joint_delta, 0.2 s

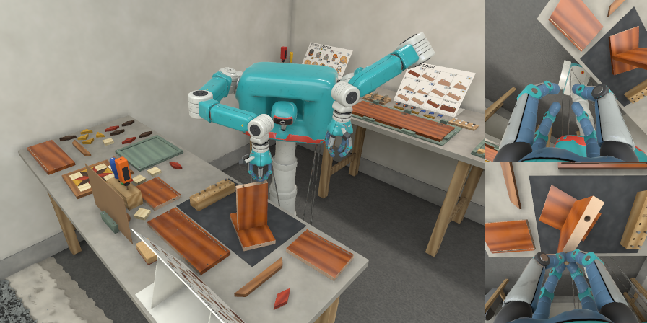R joints 90 23 -74 77 93 -89 -123, 470 -13 245, -2 0 -100, -97 -25 1, 1, tips 0 -6 122, 7 0 122, 0 8 122, -7 0 122. L joints 134 68 -125 118 -56 65 24, 383 242 348, 1 -1 -100, 86 -51 1, 29, tips 0 21 123, 22 0 123, 0 -21 123, -21 0 123. Torso joints 541. Base. Camera 1494 235 967, -81 -25 -52, -28 96 -2

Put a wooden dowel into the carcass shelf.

R497499497496496502497499t500522482i468497472m501467472r532497471 L499498500497501500499501t500500500i500500500m500499500r500500500 B500500500
